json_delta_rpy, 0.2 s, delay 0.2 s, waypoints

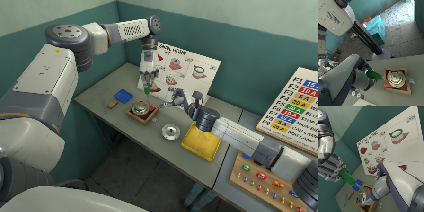R 583 200 165, -6 95 -31, 100 6 0, 70, tips 15 -12 123, 15 103 124, 6 44 76, -10 40 66, -21 39 60. L 574 294 223, 0 0 -100, 93 36 0, 11, tips 15 -29 124, 15 -65 125, 7 -46 62, -10 -42 56, -22 -42 51. Base. Head 24 48. Camera 122 32 646, 61 27 -74, 41 -91 0

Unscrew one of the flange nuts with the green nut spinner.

{"right": {"position": {"x": 0.2, "y": -0.5, "z": 0.4}, "rotation": {"roll": -0.1, "pitch": -0.6, "yaw": 0.0}, "thumb": {"thumb_x": 0.0, "thumb_y": 0.0, "thumb_z": 0.2}, "index": {"index_x": 0.4, "index_y": 2.4, "index_z": -0.7}, "middle": {"middle_x": -0.1, "middle_y": 0.0, "middle_z": -1.7}, "ring": {"ring_x": 0.0, "ring_y": -0.1, "ring_z": -0.4}, "little": {"little_x": -0.1, "little_y": 0.1, "little_z": 0.0}}, "left": {"position": {"x": 0.6, "y": -1.2, "z": -4.0}, "grip": 0.00, "thumb": {"thumb_x": 1.1, "thumb_y": -11.2, "thumb_z": -2.9}, "index": {"index_x": 2.2, "index_y": 10.4, "index_z": -2.6}, "middle": {"middle_x": 0.0, "middle_y": 1.3, "middle_z": 0.9}, "ring": {"ring_x": 0.2, "ring_y": 0.2, "ring_z": 0.3}, "little": {"little_x": 0.7, "little_y": 1.0, "little_z": 0.6}}, "head": {"pan": -0.1, "tilt": 0.0}}
